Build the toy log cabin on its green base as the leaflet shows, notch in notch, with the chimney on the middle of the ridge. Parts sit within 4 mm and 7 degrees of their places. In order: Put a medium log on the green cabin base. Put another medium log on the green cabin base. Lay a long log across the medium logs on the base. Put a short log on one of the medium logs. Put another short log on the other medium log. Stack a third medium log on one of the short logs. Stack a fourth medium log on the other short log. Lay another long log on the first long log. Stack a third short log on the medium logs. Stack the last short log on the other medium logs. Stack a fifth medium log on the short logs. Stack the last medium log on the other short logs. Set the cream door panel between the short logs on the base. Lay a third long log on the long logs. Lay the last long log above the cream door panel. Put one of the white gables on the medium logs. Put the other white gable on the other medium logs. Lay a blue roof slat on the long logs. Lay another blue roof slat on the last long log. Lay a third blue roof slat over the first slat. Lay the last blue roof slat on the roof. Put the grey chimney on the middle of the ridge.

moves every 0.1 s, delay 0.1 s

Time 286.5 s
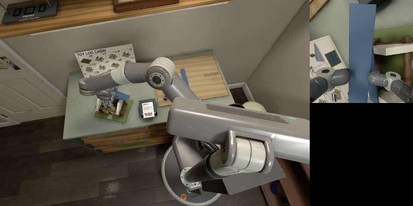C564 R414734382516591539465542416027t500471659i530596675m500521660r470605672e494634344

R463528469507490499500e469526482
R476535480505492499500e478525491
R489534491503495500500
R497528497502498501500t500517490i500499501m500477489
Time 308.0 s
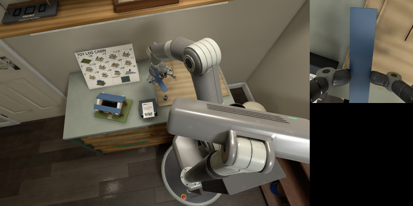C564 R486741411504600503587495549027t500472659i530612668m500523660r470603672e529613345

R440500478501481499500
R439500477501480499500t500514492i500498501m500478488r500497502
R439500478501480499500
R439500477502481499500t500515492i500498501m500477488
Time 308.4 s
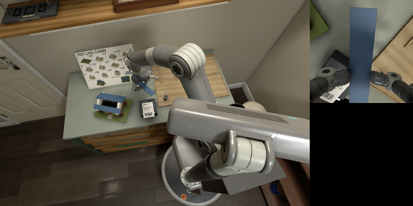C564 R462741402506600505571492570027t500472659i530611668m500523660r470601674e517617344

R440500477502482500500t500516492i500495503m500477487r500497501
R440500477502483500500i500494504e472518499
R440500478502483500500i500494503r500497501
R441501479501485500500
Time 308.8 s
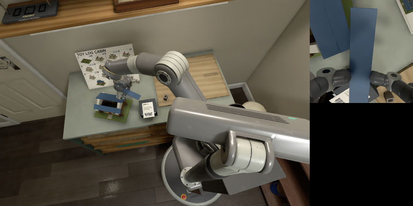C564 R432741390506599510545489589027t500472659i530606671m500523660r470597675e504624342

R442501479501487500500
R449502481502489500500i500496502r500499500
R458503484502491501500i500494503
R475509490
